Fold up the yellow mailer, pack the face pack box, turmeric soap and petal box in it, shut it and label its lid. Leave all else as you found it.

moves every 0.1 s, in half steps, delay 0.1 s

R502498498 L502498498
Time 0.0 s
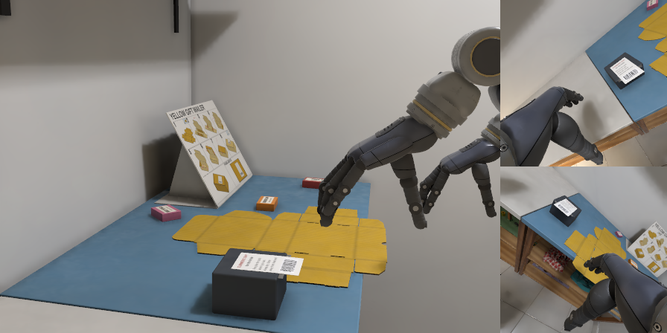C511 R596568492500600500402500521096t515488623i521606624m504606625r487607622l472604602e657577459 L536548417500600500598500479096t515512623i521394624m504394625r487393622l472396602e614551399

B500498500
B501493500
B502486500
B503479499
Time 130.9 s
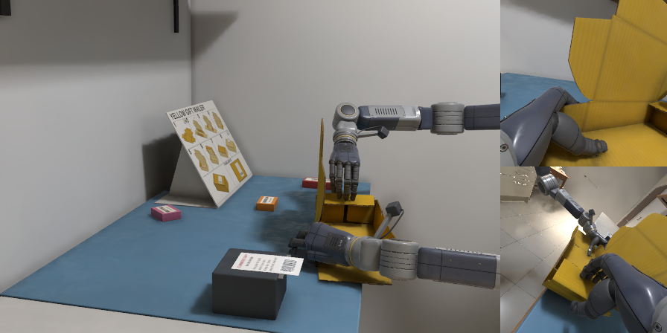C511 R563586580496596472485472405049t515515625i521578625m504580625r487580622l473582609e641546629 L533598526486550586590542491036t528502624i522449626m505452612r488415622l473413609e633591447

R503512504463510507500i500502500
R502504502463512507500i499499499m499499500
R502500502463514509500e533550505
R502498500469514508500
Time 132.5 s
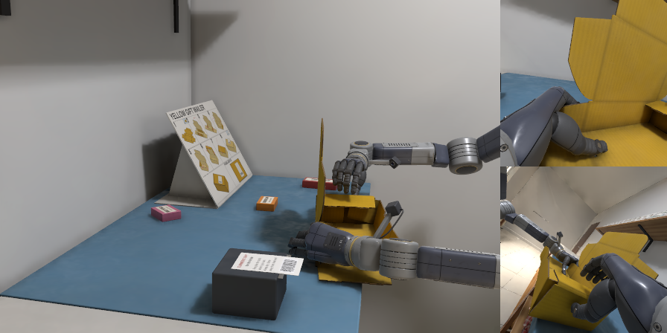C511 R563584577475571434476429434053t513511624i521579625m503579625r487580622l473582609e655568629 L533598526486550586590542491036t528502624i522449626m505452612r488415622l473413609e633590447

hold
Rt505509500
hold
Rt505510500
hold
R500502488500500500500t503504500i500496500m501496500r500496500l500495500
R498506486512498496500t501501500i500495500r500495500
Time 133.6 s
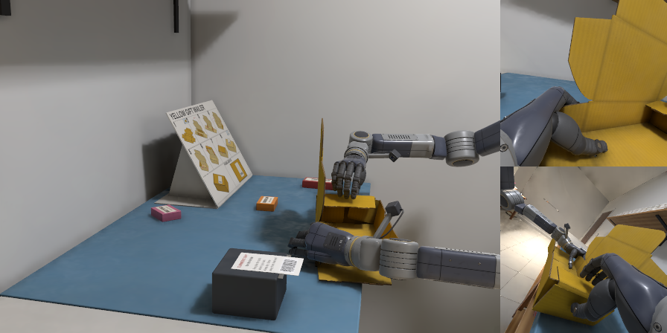C511 R563587575482585450473447420048t513513624i521576625m504577625r487574622l473576609e651560631 L533598526486550586590542491036t528502624i522449626m505452612r488415622l473413609e633590447

R496516484531490490500e467456497
R496516484531488492500e462458489
R496518486531488492500e464460485
R494520489531488492500e463464479
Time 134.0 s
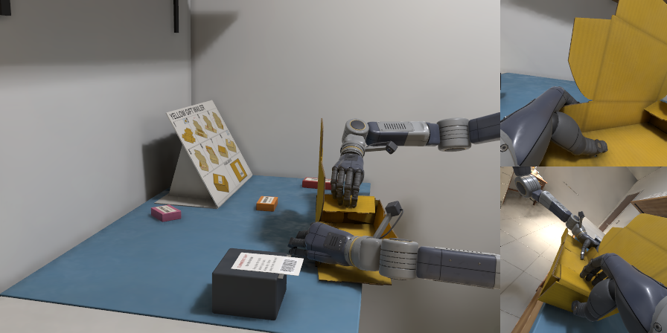C511 R563590574492595470477469408045t514516624i521575625m504577625r487574622l473576609e644551630 L533598526486550586590542491036t528502624i522449626m505452612r488415622l473413609e633590447

R494522489531486492500t501508500i500496500m500496500r500498500l500497500e460464473
R496526488531486493500e462466473
R497532490533488493500t499507500i500498500m500496500
R497536492535492493500t499508499m500498500
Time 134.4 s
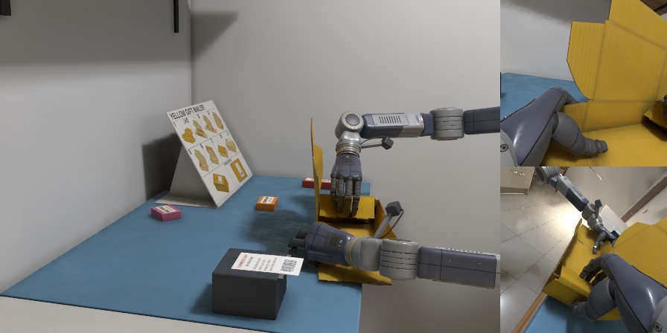C511 R562594573498600492485492401043t515516624i521573625m504575625r487573622l473573609e636543625 L533598526486549586590542491037t528502624i522448626m505452612r488415622l473413609e633590447

R497536494533496493500t499507499r500499500
R498526498521498495500
Rt500508499i500498499
Rt502511499i500496500m500497500
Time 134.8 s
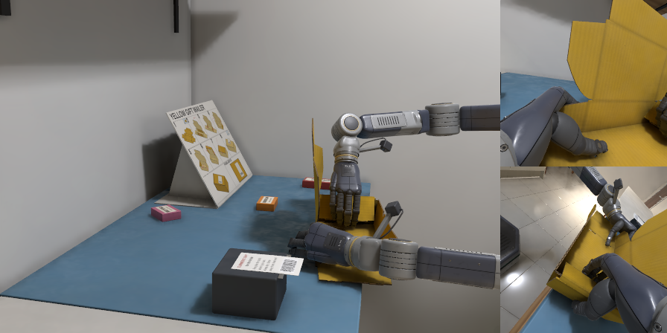C511 R562598573502600507487508401041t514517624i521573625m504574625r487573622l473574609e633541621 L533598526486549586590542491037t528502624i522448626m505452612r488415622l473413609e633590447

Rt502512499i500495500r500498499
Rt502513498m500497499r500497499
R500504500t501515498i500493499m500497499
R500506502502500500500t501516497m500497499
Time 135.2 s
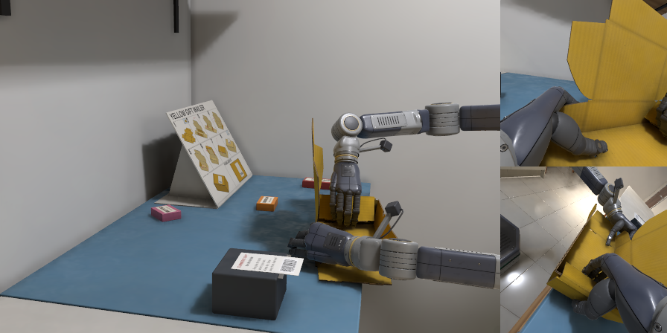C511 R562598573501600508487508401038t514519624i521572625m504571624r487573622l473574609e633541621 L533598526486549586590542491037t528502624i522448626m505452612r488415622l473413609e633590447

R501506506t501517497i500492498
R501506506t502517497i500491498m500497500l499498500
R499506506502502500500t502517497i499490498m500497500r501496499
R499504506t502517496i499490498m500496499l500497500
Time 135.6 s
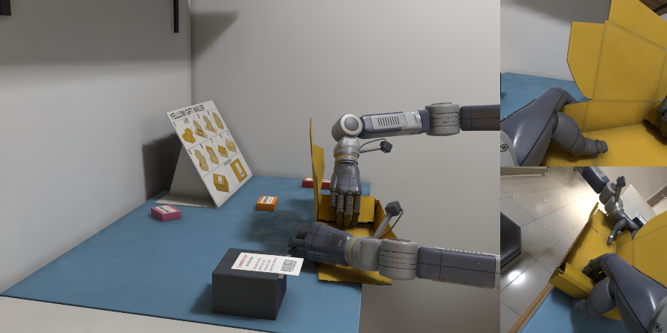C511 R562599574501599510487510401030t515524624i521571625m504569625r487572621l473574609e633541621 L533598526486549586590542491037t528502624i522448626m505452612r488415622l473413609e633590447

R501500504498500500500t501517496i499488498m500495499r501496499l500497500
Rt501517496l500496500
R499500504t502518496i500487497r500495499
R499500504496502501500t502520495i500486497
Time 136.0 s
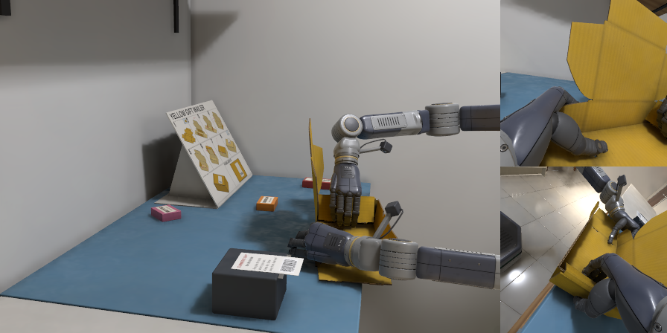C511 R562599574502600509487509401029t514524624i521571625m504567625r488572621l473573609e633541621 L533598526486549586590542491037t528502624i522448626m505452612r488415622l473413609e633590447

R501498506494502501500
R501498506492500501500t502522494i500485496m500495498r500495499
R499496506488500502500
R499496508484502504500t502522493i500483495m500494497r501494498l501496500
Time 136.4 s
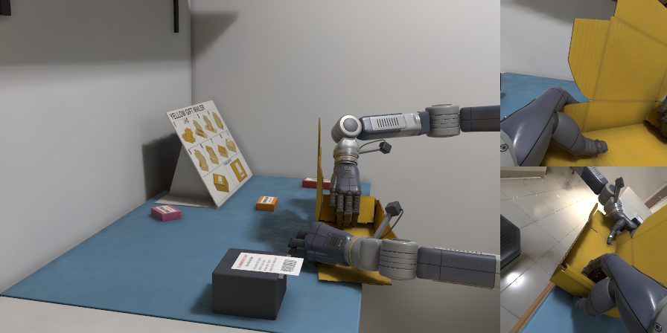C511 R563600575502600505487505401028t514526623i521571625m504568625r487572622l473572609e634543622 L533598526486549586590542491037t528502624i522448626m505452612r488415622l473413609e633590447

R501494508482500505500
R501492508480500505500t502523492i499482495m500493497r501493498
R499492508480502505500e514512512
R499492508480502505500t502524492l500497500
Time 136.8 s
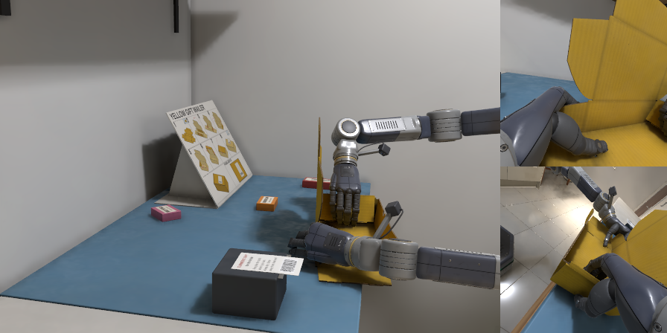C511 R563600575500600494487494401026t514528622i521571625m504568625r488573622l473571609e636546624 L533598526486549586590542491037t529502624i522448626m505452612r488415622l473413609e633590447

R499490508479500505500t503524492i499480494m501491496r500492498
R502492498478498503500t502523492i500491498m500494499r500498500l499499500
R499494496480500503500t503522492i500492498m500495500r500499500
R499494496482500503500i500490497r500499500l499499500
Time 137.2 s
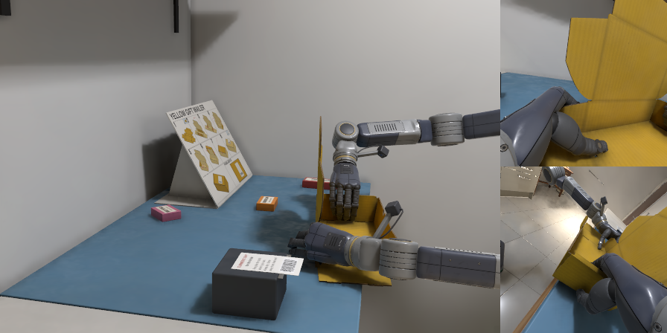C511 R563599578497598480487480403005t515538621i521557623m504558622r488565620l473569609e639550625 L533598526486550586590542491036t529502624i522449626m505452612r488415622l473413609e633590447

Rt503523490i500487495m500494499l500498500
R499494494t503524490i499486495m500493498r500499500
R499494494500500500500i499485494r500499500
R499494494504500499500t503525489m501492497r500499500l500499500
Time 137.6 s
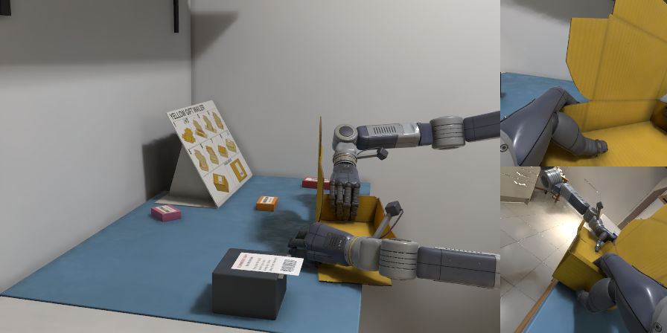C511 R563599578497597477487476404004t515538622i520556624m504557623r488564620l473567609e639551625 L533598526486550586590542491036t529502624i522449626m505452612r488415622l473413609e633590447

R499494494506500499500t503526488i500484494m501491497r500499500l500499500
R499494494506500499500l500499500
R499494494504498499500m500491496r500499500l500499500
R499496494506498499500
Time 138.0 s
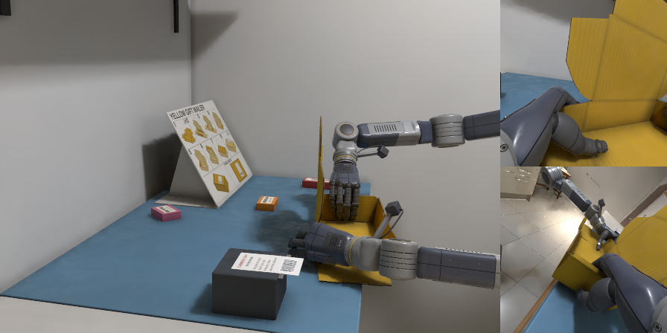C511 R563598578498598481487481403003t515537623i522556624m504557624r488563620l473566609e639549625 L533598526486549586590542491036t529502624i522449626m505452612r488415622l473413609e633590447

R499496494508500499500
R499496494510500499500
R499496494514500498500t502528487m501491495r500499500l500499500
R499496494514500498500
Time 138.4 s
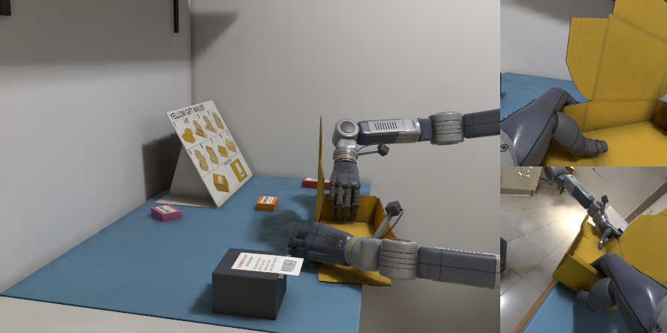C511 R563598577499599489487489402003t515537623i521555624m504556624r488562620l473565609e638547625 L533598526486549586590542491036t529502624i522449626m505452612r488415622l473413609e633590447

R499496494514500498500
R499496494514500498500e489476495
R499498494512500498500
R499498494508498499500
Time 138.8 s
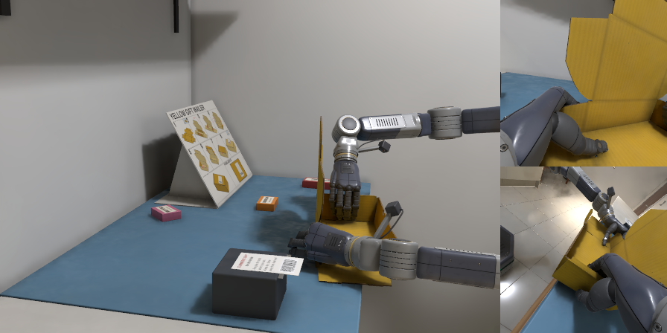C511 R563598577500600499486499401003t514537623i521555624m504556623r488561620l473565609e636543624 L533598526486549586590542491036t529502624i522449626m505452612r488415622l473413609e633590447

R499498496504498499500t502525489i499488495l500499500
Rt502529487i499487494m501491496r500499500
hold
Rt502530486i498486494m501490495l499499500
Rm500490495r500499500
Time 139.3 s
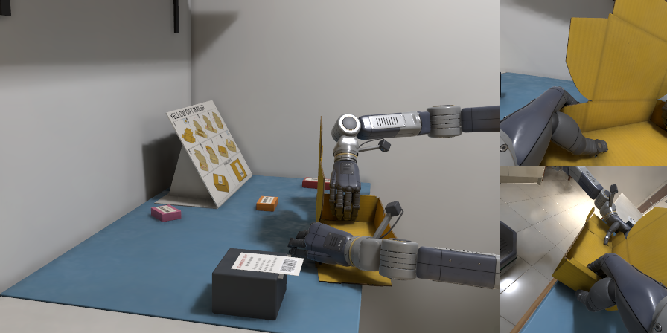C511 R563598577501600500487501401003t515536623i521555624m505555623r488561620l473563609e635542624 L533598526486549586590542491036t529502624i522449626m505452612r488415622l473413609e633590447

hold
Rl500498500
R499500496504500499500
R499502496508500499500
R499504496510500499500
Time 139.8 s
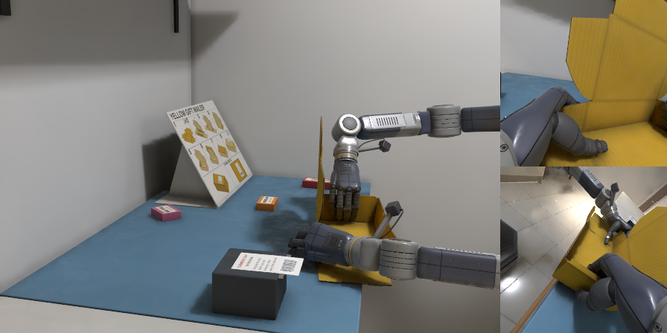C511 R563598577501600503487503401003t514536624i521555624m504555623r488560620l473562609e635542623 L533598526486549586590542491036t529502624i522449626m505452612r488415622l473413609e633590447

R497504496510500499500m501489494r500499500l500498500
R497504496510500501500
R499506496510500501500
R499506496510500499500t501524491i500491497m499491496l500499500
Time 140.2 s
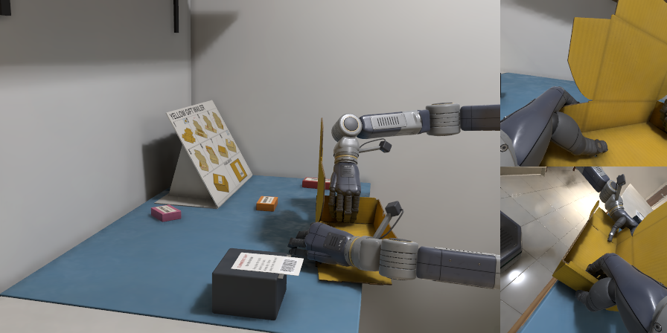C511 R563600577501599511487511401003t514536624i520554624m506554623r488559620l473560609e634540622 L533598526486550586590542490036t528502624i522449626m505452612r488415622l473413609e633590447

R499506496510500499500t501523491i500492497m499492496l500499500
R499508496510500499500t502527488i499491496m500491495
R500510498508500499500t503531486i499490496m501491495l500499500
Rt503533485i499489496r500499500l500499500
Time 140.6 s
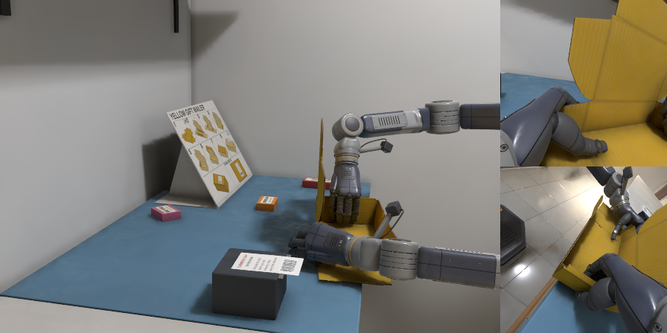C511 R563600577502599517487517402003t514535624i520553624m505554622r488559620l473559609e633539621 L533598526486550586590542491036t528502624i522449626m505452612r488415622l473413609e633590447

Rm500491495
R500510500502500498500l500499500
hold
hold
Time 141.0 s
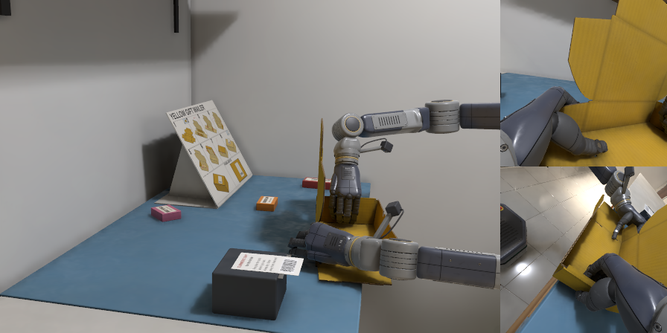C511 R563600577503598517487518402003t514535624i520553624m504554622r488558620l473558609e632539620 L533598526486550586590542491036t528502624i522449626m505452612r488415622l473413609e633590447

R498502498500500500500
hold
R498502498m501490494r500499500l500499500
hold
R500500498
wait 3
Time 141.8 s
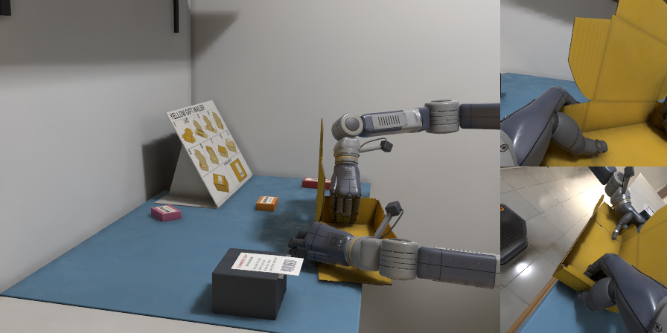C511 R563600577503598517487517402004t514535624i520554624m504554622r488557620l473556609e632539620 L533598526486550586590542490036t528502624i522449626m505452612r488415622l473413609e633590447

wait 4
Rt501526489i500492496m501491495l500499500
Rt500510497i500497499m500497499
Rt500499500i500501500m500501500r500501500l500501500
Rt500498500i500502500m500502500r500502500l500503500
Rt500498500i500503500m500503500r500504500l500505500
Rt500497499i500504500m500504500r500504500l500505500
Rr500501500
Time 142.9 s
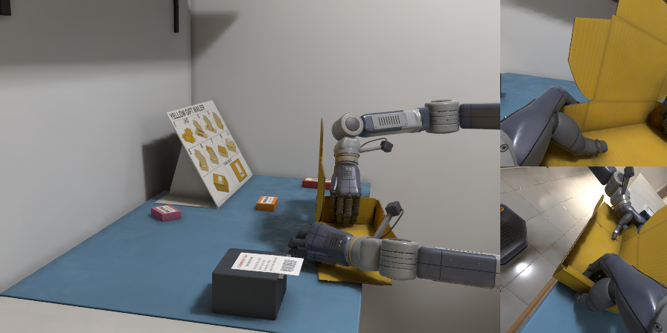C511 R563600576503598517487517402010t514531625i520557624m504557622r488560620l473560609e632539620 L533598526486550586590542490036t528502624i522449626m505452612r488415622l473413609e633590447

Ri500503500m500502500r500499500
hold
hold
hold
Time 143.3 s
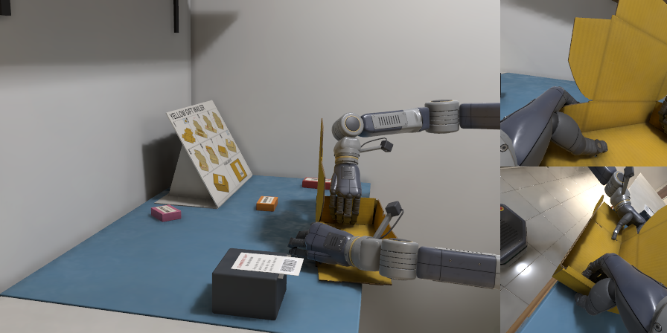C511 R563600576503598517487518402015t514530624i520560624m504560622r488560620l473562609e632539620 L533598526486550586590542491036t528502624i522449626m505452612r488415622l473413609e633590447

R498502500496500501500i499500501
R498502498492500501500
R498498498490500501500
R498492498490500501500t501501501i501503501m500503503r499504502l499503500
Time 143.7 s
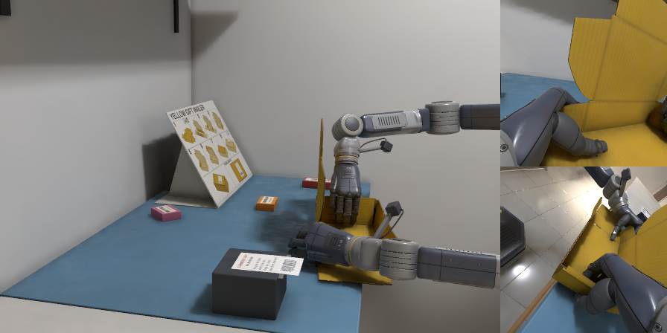C511 R563599576502599512487513402015t514529624i519560625m504560623r488560620l473562609e633540621 L533598526486550586590542491036t528502624i522449626m505452612r488415622l473413609e633590447

R498492498492500501500t502504500i502499500m500504503r499498502l499498500
R499494496494500501500t502509498i501496499m500501501
R499496496496500501500t501508498r500496500
Ri500496499l500497500
